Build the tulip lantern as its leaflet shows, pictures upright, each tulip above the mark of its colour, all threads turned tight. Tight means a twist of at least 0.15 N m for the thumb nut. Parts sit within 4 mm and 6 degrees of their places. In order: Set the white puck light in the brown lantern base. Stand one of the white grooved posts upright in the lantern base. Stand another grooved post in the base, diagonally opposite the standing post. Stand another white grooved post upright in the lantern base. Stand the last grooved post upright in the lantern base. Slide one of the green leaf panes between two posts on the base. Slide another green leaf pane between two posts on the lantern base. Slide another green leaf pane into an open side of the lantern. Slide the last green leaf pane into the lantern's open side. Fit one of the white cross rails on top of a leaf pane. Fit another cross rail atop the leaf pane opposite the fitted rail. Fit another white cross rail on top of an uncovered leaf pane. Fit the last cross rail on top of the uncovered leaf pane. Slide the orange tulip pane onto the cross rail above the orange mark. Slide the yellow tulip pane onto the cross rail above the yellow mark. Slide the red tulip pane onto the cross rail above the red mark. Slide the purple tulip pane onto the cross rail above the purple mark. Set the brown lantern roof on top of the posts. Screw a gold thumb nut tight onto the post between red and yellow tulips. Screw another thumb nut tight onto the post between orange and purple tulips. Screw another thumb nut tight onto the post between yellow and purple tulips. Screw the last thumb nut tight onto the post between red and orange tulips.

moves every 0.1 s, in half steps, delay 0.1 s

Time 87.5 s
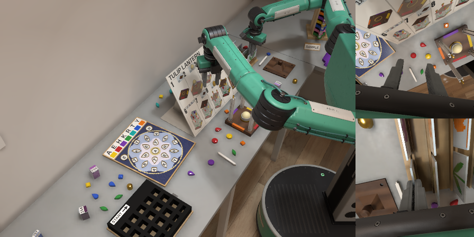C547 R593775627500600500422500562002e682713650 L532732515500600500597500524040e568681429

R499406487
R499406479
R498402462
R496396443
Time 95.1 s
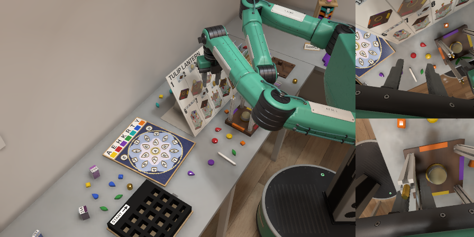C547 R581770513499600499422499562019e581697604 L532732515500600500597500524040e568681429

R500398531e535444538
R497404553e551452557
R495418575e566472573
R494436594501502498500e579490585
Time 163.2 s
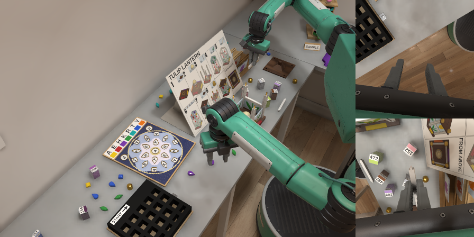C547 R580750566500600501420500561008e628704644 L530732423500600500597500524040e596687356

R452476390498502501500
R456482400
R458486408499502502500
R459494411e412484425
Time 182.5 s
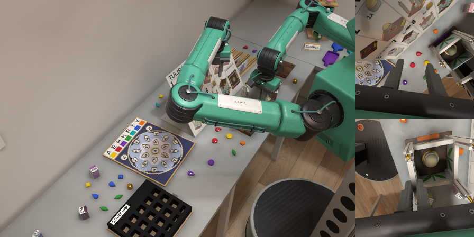C547 R583755517500600501422499562008e638700590 L535732529500600500600500500040e505685441

hold
hold
hold
R504514501
R504532501
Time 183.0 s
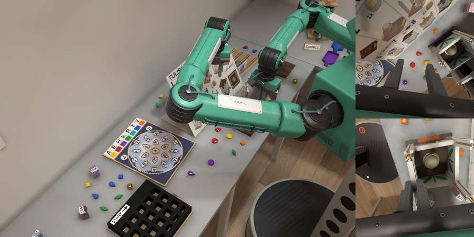C547 R583755517500600500422500562008e638700590 L535732528500600500600500500040e505685441

R504552501
R502566499
R502556499
R502536499
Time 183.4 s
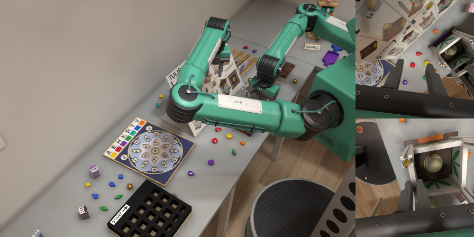C547 R584768517500600500422500562008e638708590 L535732528500600500600500500040e505685441

R502518501
R502508499499500502510
R502502499499500502508
R504498501500500500500
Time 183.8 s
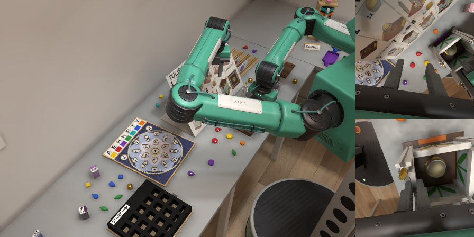C547 R584772517499600500422499562017e638709590 L535732528500600500600500500040e505685441

hold
R502498501
hold
hold
R502482499 L499486496500494500500
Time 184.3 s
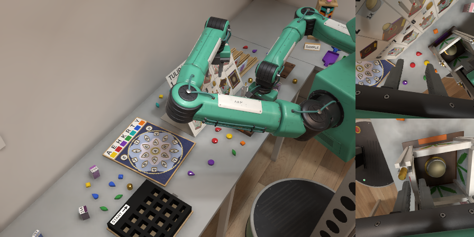C547 R584772517499600500422499562016e638709590 L535732528500600500600500500040e505685441

R502460501500502500500 L490476489500486500500
R502432507500512500500 L473474476500472500500
R500412516500524500500 L454480463499458502500
R497410536500538500500 L442494454499446502500
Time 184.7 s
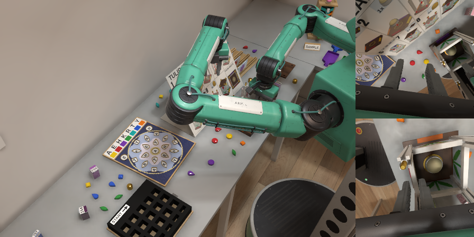C547 R583761518499600500426499567016e639702591 L530728525501600500599499515040e505686434

R494422556500548500500 L437510450500442500500
R491434574500556500500 L436518452500446500500
R490444586501560498500 L441520456499454502500
R490454594501564498500 L457514466499468502500
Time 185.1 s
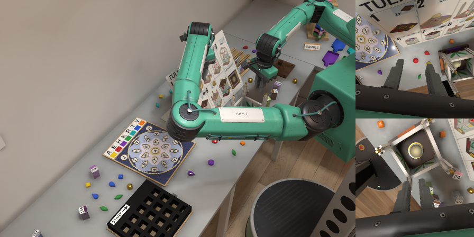C547 R582746529499600500451500587016e646695595 L518730516501600500587499550040e506690425

R489464596502568501500 L473506478499480502500
R491472597502568501500e542476519 L488500489e502496492
R492478595500568500500
R491484591502568501500
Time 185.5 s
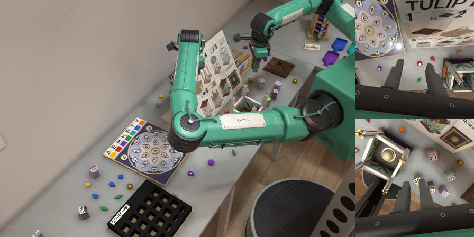C547 R579738553500600500506500600016e658689602 L510732511500600500577500564040e507692418

R489490590502568501500
R489492590502568501500
R489496590502570501524
R491500589502568501500
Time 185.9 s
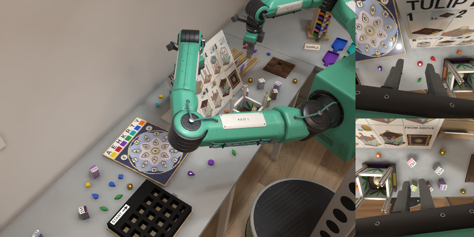C547 R577736573500600500555500583018e663688604 L510732511500600500577500564040e507692418

R491504589502568501500
R491508589500568500500
R489514588500568500500
R489518590502568501500
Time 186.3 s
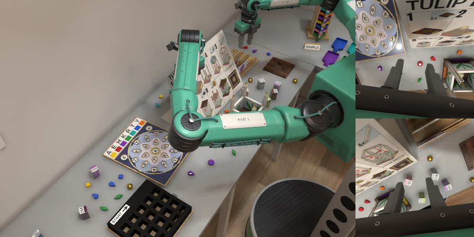C547 R574737592500600499590500545040e665689605 L510732511500600500577500564040e507692418

R491524591502568501500
R491532589502568501500
R489542588502566501500
R490556586502566501500
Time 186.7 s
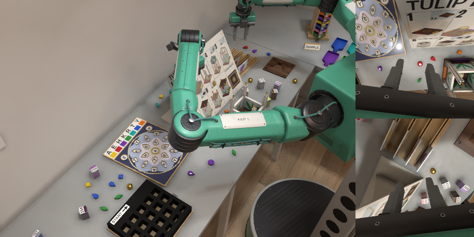C547 R572743610501600499600499500040e664691605 L510732511500600500577500564040e507692418

R492570578502566501500
R494584563502560501500
R497590545502552501500
R499574527501538502500
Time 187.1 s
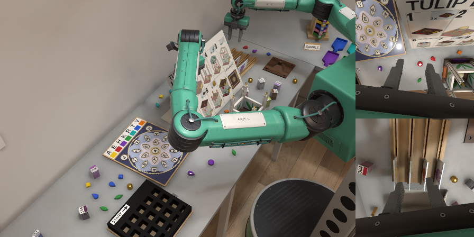C547 R570760628501600499586499449040e658703604 L510732511500600500577500564040e507692418

R499546510501522502500
R502520501
R503504497500502500500
hold
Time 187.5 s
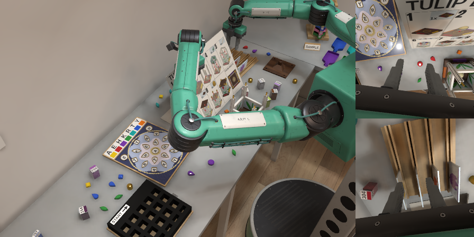C547 R569770631500600500577500437040e658706604 L510732511500600500577500564040e507692418

R502498499
R501500496500500500479
R492504483
R483512471502498501500
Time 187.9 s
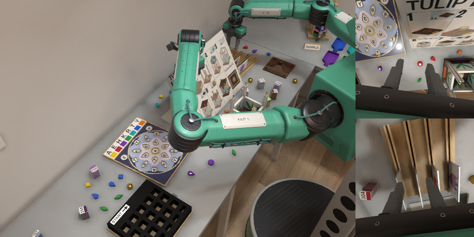C547 R569770630500600499577499436025e657706603 L510732511500600500577500564040e507692418

R483528469
R490542477
R495540486
R501528496
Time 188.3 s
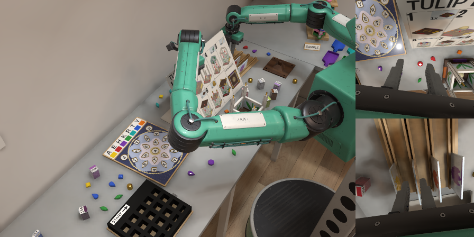C547 R565777625501600500578500437019e654710602 L510732511500600500577500564040e507692418

R502512501499500502500
R502504499
hold
R504500499
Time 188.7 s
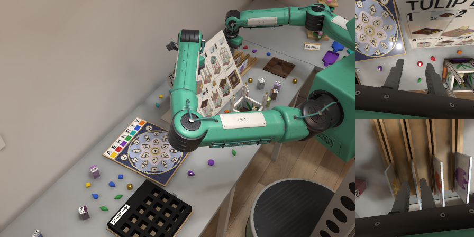C547 R565780624500600500578500437019e654712602 L510732511500600500577500564040e507692418

R504500501500500500481
hold
hold
hold
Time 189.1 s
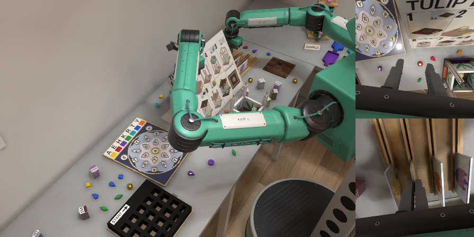C547 R565781625500600500578500437002e654712602 L510732511500600500577500564040e507692418

hold
hold
R502482499
R502460499500498500500
R505428497500488500500
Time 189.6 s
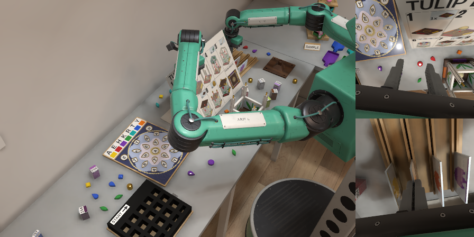C547 R565777625500600500578500437002e654710602 L510732511500600500577500564040e507692418

R508402492500476500500
R513388481500462500500
R520388470500452500500
R527400461498448499500
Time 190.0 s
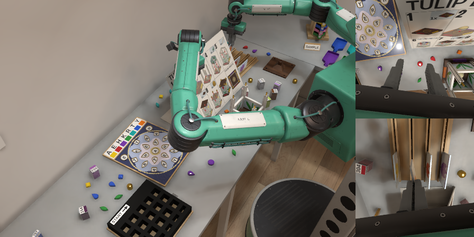C547 R567754621500600501592500460002e659698604 L510732511500600500577500564040e507692418

R527414451498448499500
R530424440498444499500
R532428426498440499500e526458503
R533434414500436500500e520462501
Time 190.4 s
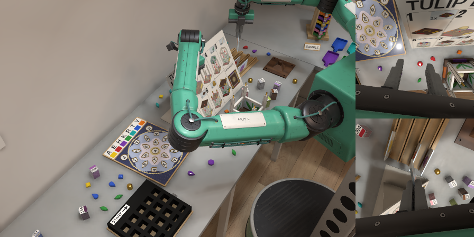C547 R573737608500600500600500502002e665688605 L510732511500600500577500564040e507692418

R532442401501434498500
R530454392499432498500
R524464384498432499500
R515474378498438499500
